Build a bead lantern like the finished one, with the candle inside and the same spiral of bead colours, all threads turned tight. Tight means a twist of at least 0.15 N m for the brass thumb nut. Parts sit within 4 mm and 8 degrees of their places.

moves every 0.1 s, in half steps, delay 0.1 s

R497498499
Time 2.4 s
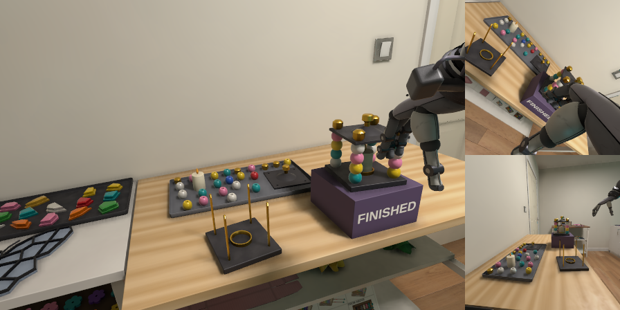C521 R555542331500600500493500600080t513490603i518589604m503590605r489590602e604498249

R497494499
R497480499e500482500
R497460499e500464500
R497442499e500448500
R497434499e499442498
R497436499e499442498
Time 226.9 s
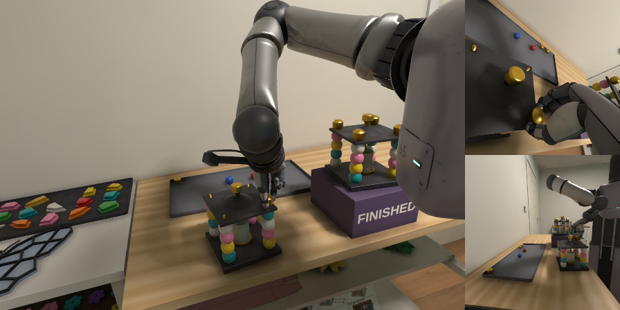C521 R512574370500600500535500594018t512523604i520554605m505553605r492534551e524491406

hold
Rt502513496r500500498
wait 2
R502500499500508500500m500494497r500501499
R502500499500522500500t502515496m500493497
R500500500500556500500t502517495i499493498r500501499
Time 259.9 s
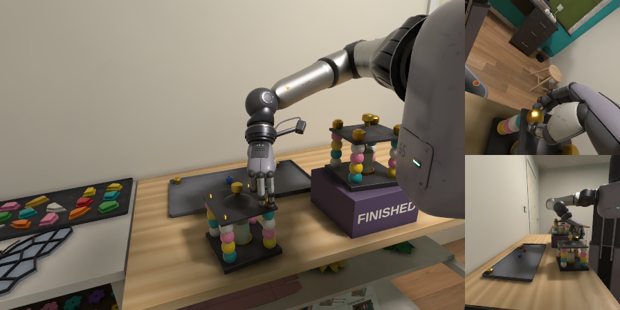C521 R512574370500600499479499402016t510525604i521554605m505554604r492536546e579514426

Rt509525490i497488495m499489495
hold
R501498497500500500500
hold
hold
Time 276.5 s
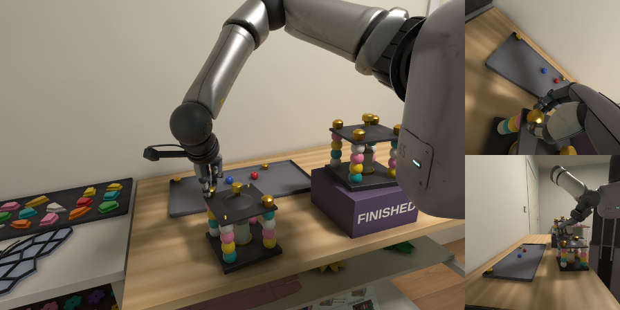C521 R481573383500600500526500596017t512525604i519554605m505555605r492536547e520484398

R501498497500632500500
R501498497500636500500
R501498496500638500500
R501498496500638500500
R501498496500638500500
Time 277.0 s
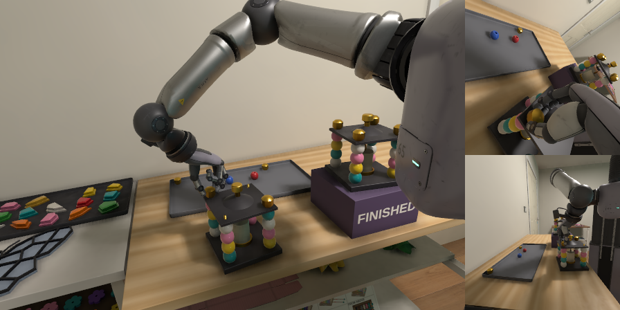C521 R481573383499600500593501536017t513525604i520554605m505555605r492536547e517491398

R501498496500636500500
R501498496500638500500
R501498496499638498500
R501498496499638498500
R501498496500638500500e580514568
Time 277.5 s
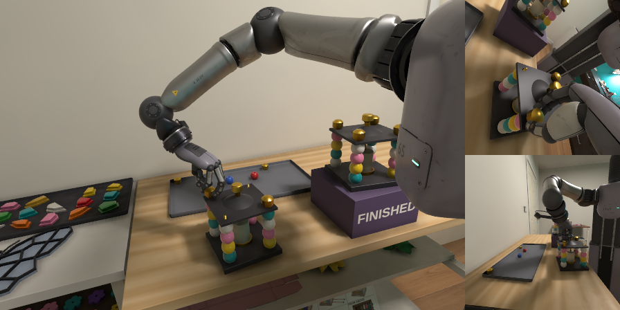C521 R481573383500600500582501443017t514525604i520554605m506555605r492536547e525494408

R501498496500638500500
R501498496500638500500
R499498496500638500500
R499498496500638500500
R499498496498638501500
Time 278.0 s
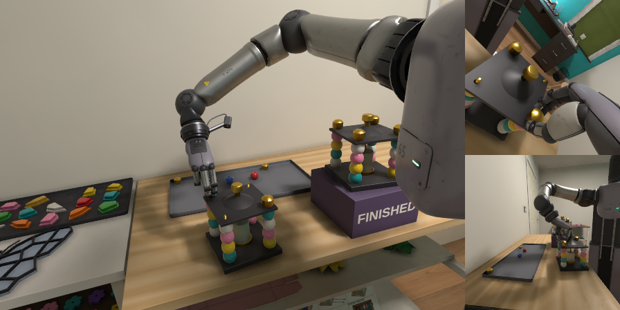C521 R481573383500600501499501400017t514525604i520554605m506554605r492536547e544494420

R498500494498638501500
R497500492498638501500
R497498492498636501500
R498498494498630501500t501516495i499493498m500496498
R497498499501592502500t502507499i500498500m500499500
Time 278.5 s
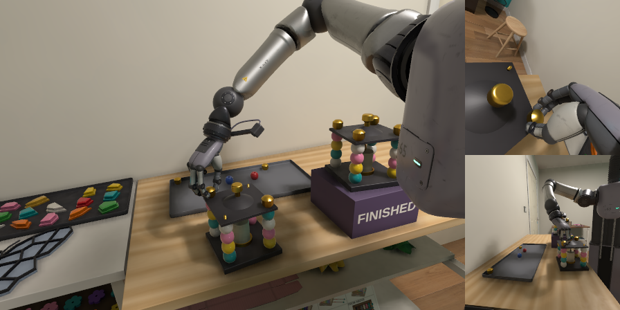C521 R482573382501600500417501444017t512523604i519552604m505553604r492536547e547475412

R498498501t503501500i500502500m500501500
R498498501503512501500t504499500i500504500m500502500
R501500502501494502500t503499500i500505500m500504500
R503504501500482500500t502498499i500505500m500504500
R504506501500470500500t501494500i500507501m500506501r500499503
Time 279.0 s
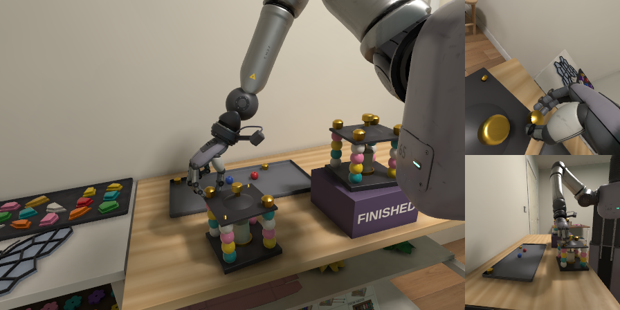C521 R481573383500600499405500468023t513520605i519556605m505557604r492536547e543468404

R501506497502440499500t500495500r500498505e557586589
R501504497502412499500m500504500r500498506e571630605
R501502502500386500500t499499500m500502500r500499505e554648592
R503498508500372500500
R502496506498362501500i500501500r500500502
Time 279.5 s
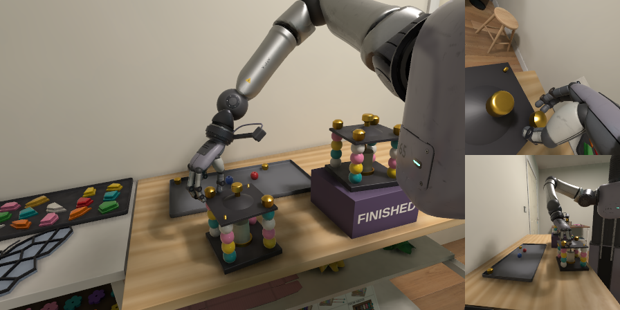C521 R482574382501600501434501425034t513516604i519562606m505563605r492534554e552490421

R503496501498358501500
R501496496496356501500
R500496494496354501500
R501496496497354499500
R501498496497356499500
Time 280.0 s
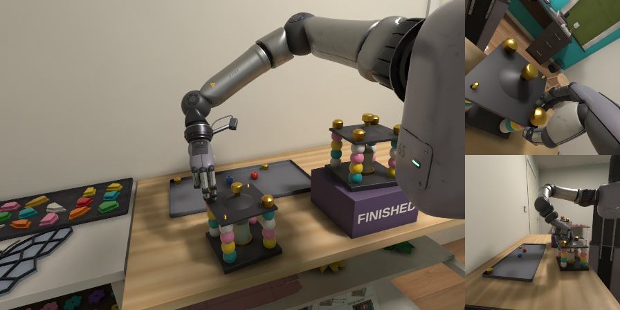C521 R482574383500600501527501404035t513515604i519563606m505563605r492534555e535497416

R501498496499356498500
R501498496500356500500
R501498497500356500500e438484439
R501496497500356500500
R501496497500358500500
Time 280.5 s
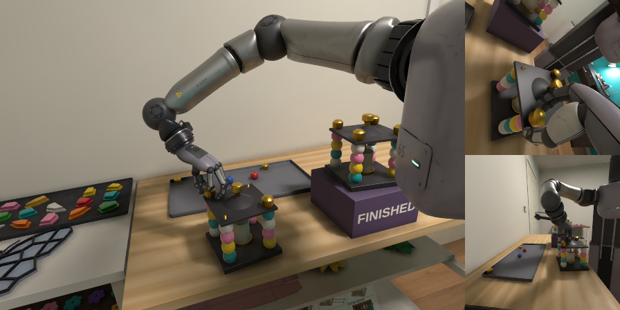C521 R482574383499600500596501472035t513515604i519563606m505563605r492534555e520496404

R501498497502358499500
R502498499502358499500
R501498497502356499500
R501498497499356498500
R501498497500356500500
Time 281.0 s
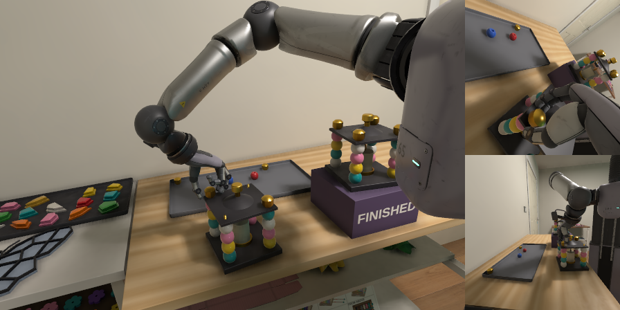C521 R482574383499600500574501567035t513515604i519563606m505563605r492534555e518490399

R501498497500358500500
R501496497500358500500
R501498497502358499500
R501498497502356499500t500501500i500498500m500499500
R501498496500356500500t500505500i500494500m500494500
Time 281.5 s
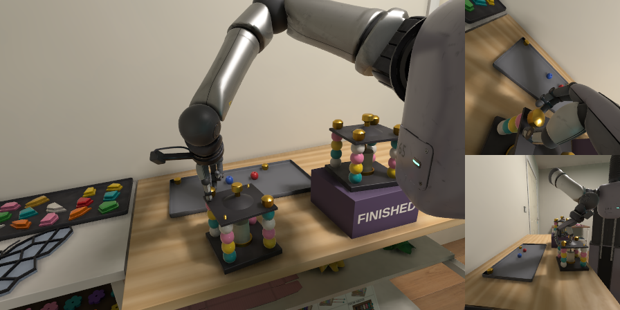C521 R482574384500600499483501599035t513515604i519563606m505563605r492534555e527483404

R501498496500356500500m500495500
R503498495500384500500t500505500i500494500m500495500
R503498495501428502500t500504500i500495500m500495500
Rt500504500
Rt500504500i500499499m500497500
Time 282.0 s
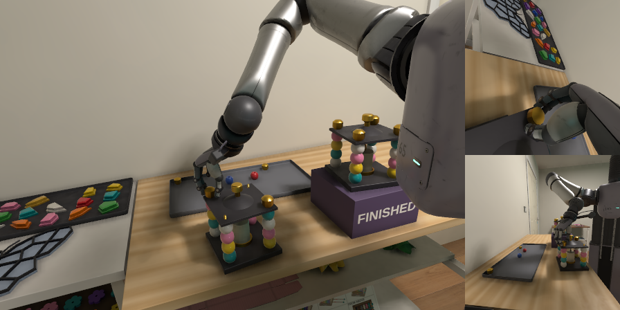C521 R482574383500600499417501556022t513522605i520557606m505556605r492534555e541481413

Rt500504499i500495499
Rt501511497i499492498m500495498r500501498
R501498497500502500500t502518494i499488497m499492496r500500497
R499498498500508500500t502518494m499491496
R499496496500524500500t503519494i498487496m499490496r500500498
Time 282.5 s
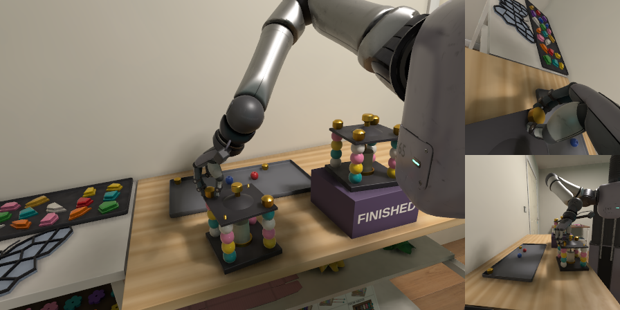C521 R482574383500600499417500555017t512524604i520555606m505554605r492534553e541481413

R497496497500564500500r500500498e453502473
R497496499502602499500r500500498
R499496496502630499500m501492497r500500498
R499496496502642499500t503518494i499490497m501494497r500500498
R499496496502646499500t503516495i499491497m500495498r500501498
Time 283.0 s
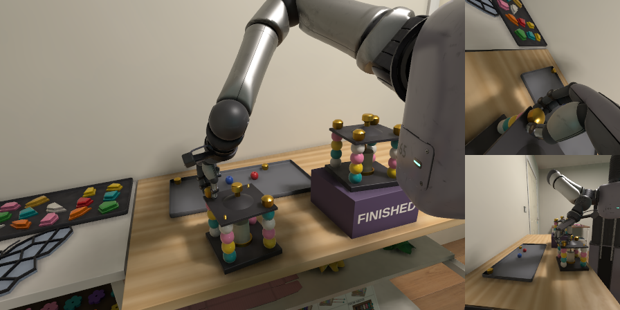C521 R482574383500600499468501595017t512523604i520554606m505553605r492534550e528482405

R499496498502648499500t503515496i499492498m500495498r500501498
R499496498502648499500t504514496
R499496498502648499500t504513496i499493498m500495498r500501499
R499496498500648500500t504513497r500501499
R499496498500648500500t504512497i499494498m500496498
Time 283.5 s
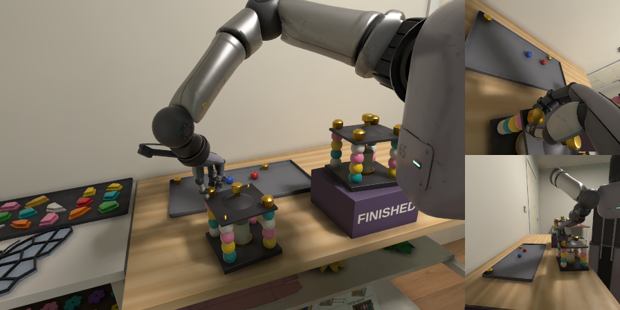C521 R482574383500600500565500576018t512523604i521553606m505554605r492536547e518489398

R499496498500648500500
R499496498502648499500i498493498m500495498
R500496500502648499500t504513496i498492498
R500496500502648499500t504515496m500494498
R500496500500648500500i498491497
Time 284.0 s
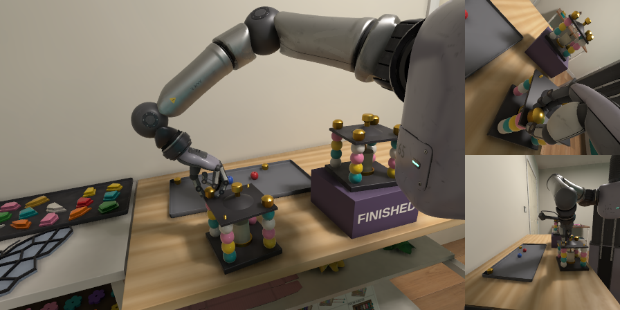C521 R481574383500600500599501483018t513523604i520554606m505554605r492536547e519495403

R503496501500648500500i498490497
R503496501500648500500
R503496501500648500500t503514496i499491497
R502496499500650500500
R502496499500650500500t503513496
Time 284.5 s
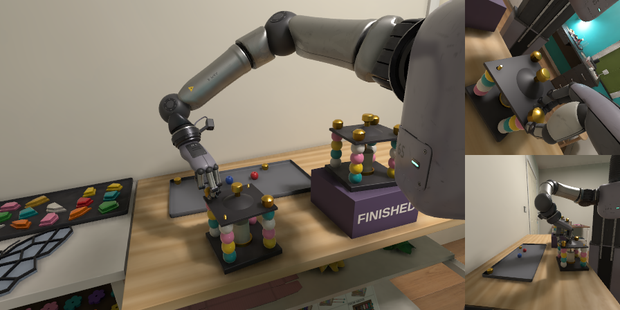C521 R481574383500600501536501407018t513523604i520554606m505554605r492536547e534495415

R504496499498650501500
R504496499498648501500
R503496497499648503500t503514496
R503498495499646503500t503515496i498490497m500493497
R502496493497642503500t503515495
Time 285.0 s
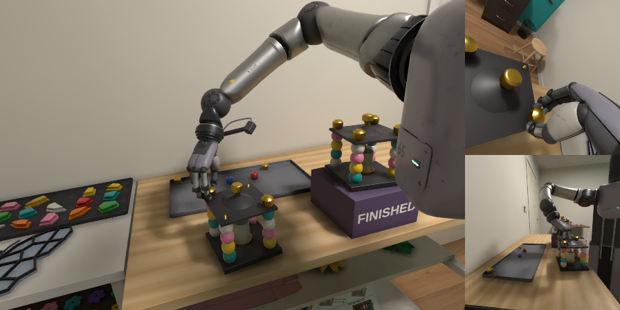C521 R481574383501600502447502416018t513524604i520554606m505554605r492536547e550492421

R503496495497634503500t502513496i498492498m500495498
R504494499499592503500t502506499i500498500m500499500
R503494501501540502500t502501500i501502500m500501500
R502496499501474502500t502499500i501504500m500502500
R502498499500424500500t502498500i500505500m500503500e571608601
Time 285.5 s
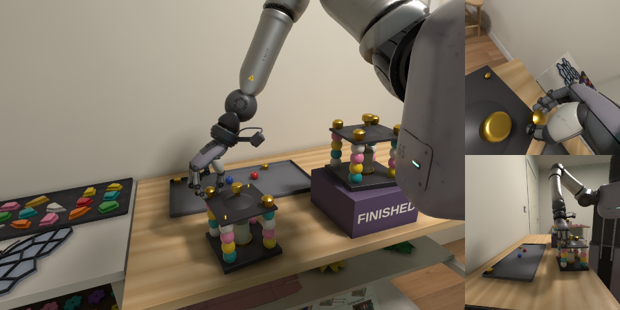C521 R481574382501600499407501463021t512520605i520554605m506555605r492536547e544470407

R503500501500388500500t501497500i500506500m500504500e573652613
R502500506501368502500t501494500i500508500m500508500r500499503
R501496508501358502500t500494500i500506500r500498505
R502496506499354503500t500497500r500498506
R502494499496352501500r500499505
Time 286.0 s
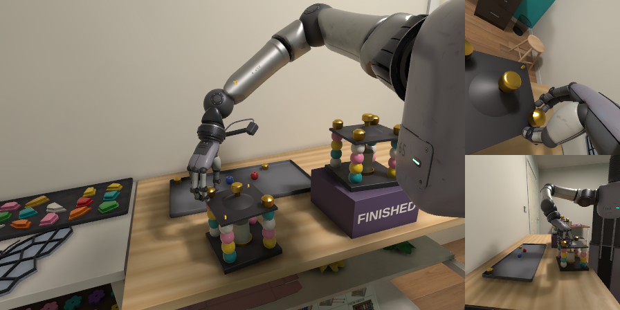C521 R482574383501600502469502405036t513514605i520563605m506563605r492534552e548495421

R501496496496350499500t500501500
R500496494497350499500r500500502
R500498494497350499500
R501498496498350501500r500500501
R503498495500350500500
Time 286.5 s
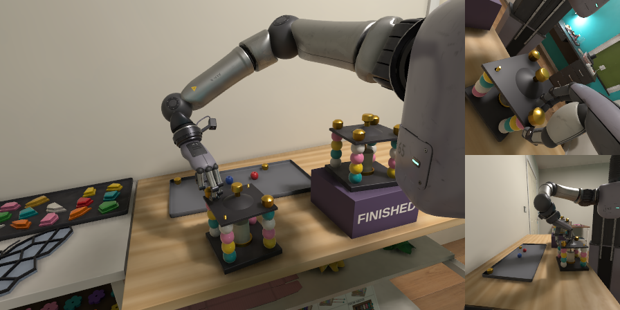C521 R481574383500600500568501426036t513515605i520563605m506563605r492534555e528498411

R503496497500352500500e435486437
R501496497502352499500
R502496499501352497500
R501496497501352497500
R501498497499352498500
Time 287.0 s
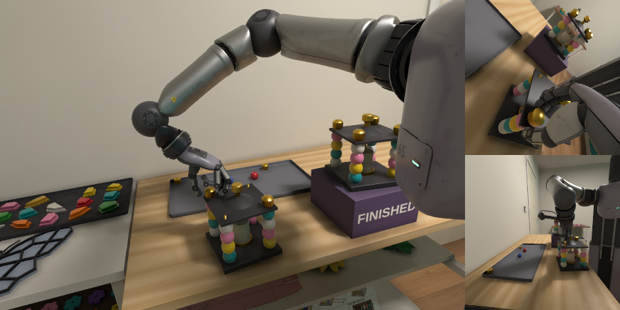C521 R482574383499600500598500522036t513515605i520563605m506563605r492534555e518494401

R501498497500352500500
R501498497500352500500
R501498497500352500500
R501498497500352500500
R501498497500352500500
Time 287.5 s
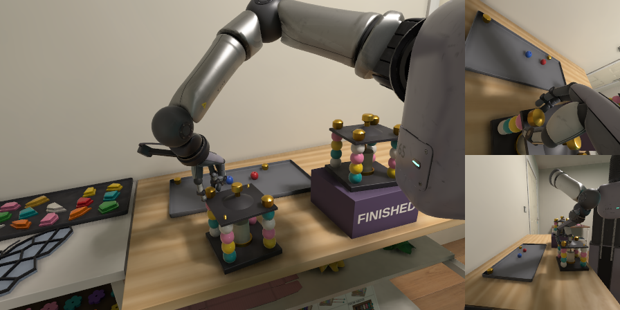C521 R482574383500600499530501596036t513515605i520563605m506563605r492534555e521487400

R501498497500352500500
R501498496500352500500t500501500i500499500m500499500
R501498496500352500500t500506500i500490500m500491500
R501498496501354502500i500492500m500490500
R503496495501382502500t500505500m500495500
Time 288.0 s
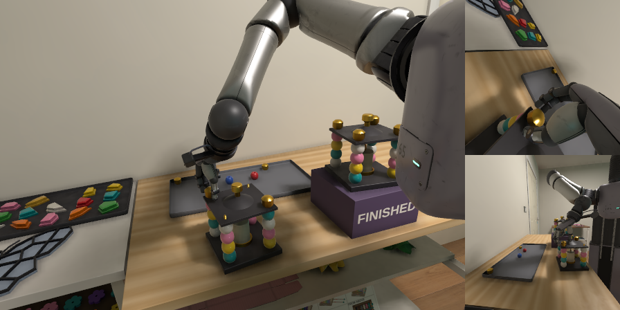C521 R481574383501600499432501574025t513519605i520557606m506557605r492534555e536482410

R503496495503426501500t500505500i500496500m500496500
R501498496t500505500
Rt500503499i499497499m500498499
Rt500510497i499494498m499495498r500500498
Rt501517494i498491497m499492496
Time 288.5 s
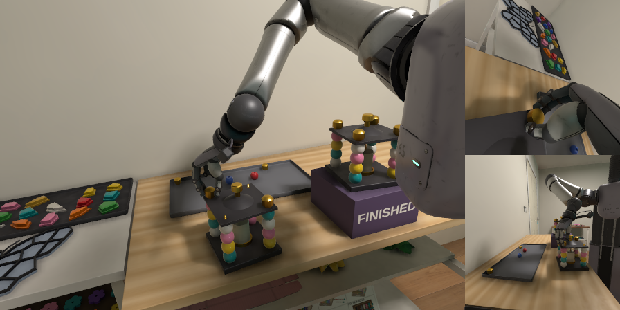C521 R482574383500600500412500548018t513523604i520554605m505554605r492534554e543482414

Rt502518494m500491496r500500497
R499498498500508500500t501511497i499494498m500494498
R500498500500524500500r500500498
R500498500500564500500r500500498
R500498500500604500500r500500498
R499498498500632500500
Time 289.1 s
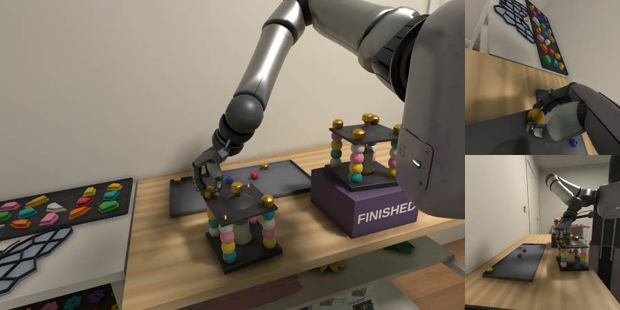C521 R482574383500600499424501565018t513523604i520554605m505554605r492534551e536481410

R499498498500644500500t501512496m500495498r500500498
R501498497502648499500t502515496r500501498
R501498497502648499500t502517494i499493498m500494497e435534456
R501498497502648499500t503519494m500493497r500501498
R501498497500648500500i499492498
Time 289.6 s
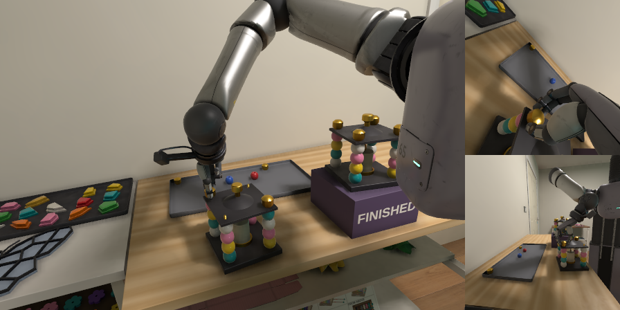C521 R482574383500600499514501599017t512523604i520553605m505553604r492535548e521486400

R501498497500648500500r500501499
R501498497500650500500
R501498497502648499500
R501498497502648499500
R501498497500648500500
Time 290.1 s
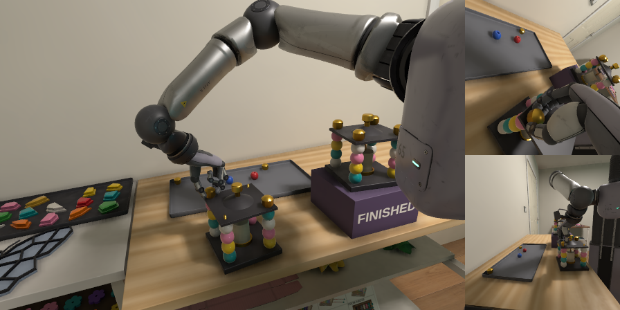C521 R482574383500600500593500537017t512524604i521553605m505553604r492536547e518493400

R501498497500648500500
R502498499500648500500
R502498499500648500500
R502498499500648500500
R501498497500648500500
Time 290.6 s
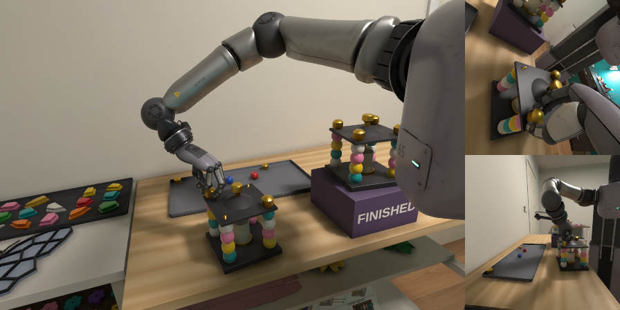C521 R482574383500600500579501438017t513524604i521553605m505553604r492536547e527497410

R502498499500648500500
R501498497500648500500
R501498497500650500500
R501498497500650500500
R501500497500648500500
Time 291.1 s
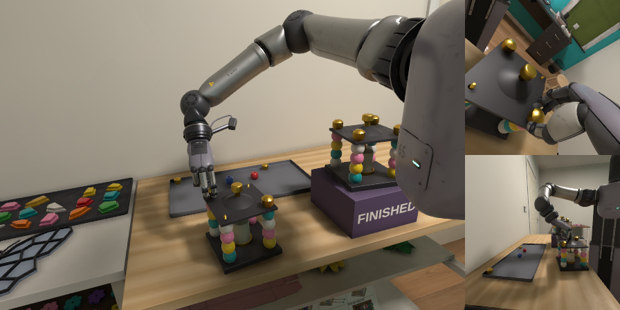C521 R482574383501600501486501401017t512524604i521554605m505554605r492536547e547494421

R500500494499646503500t503516495i497490497
R502500493499640503500
R503498495499632503500t502514496i498492498m500493498
R502498499501592502500t501507498i500498499m500498499e427376387
R503498501503542501500t501501500i501502500m500501500
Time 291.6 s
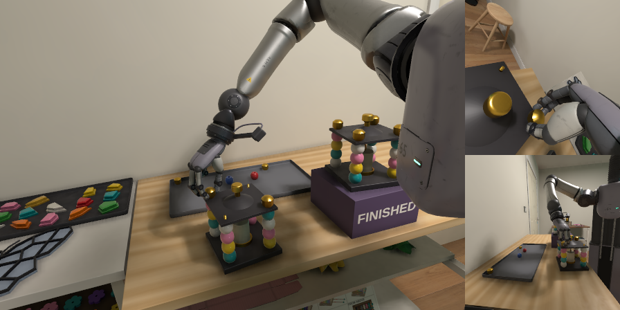C521 R481574383501600499410501457017t511523604i520552605m505553604r492536547e544470407

R502498499501476502500t502500500i501503500m500503500
R503498497500422500500t502499500i501505500m500504500
R502500499501384502500t502498499i501505500m500505500
R502500506503366501500t501495499i500508500m500506500r500499503e540652582
R501498510503358503500t501494500m500505501r500498505
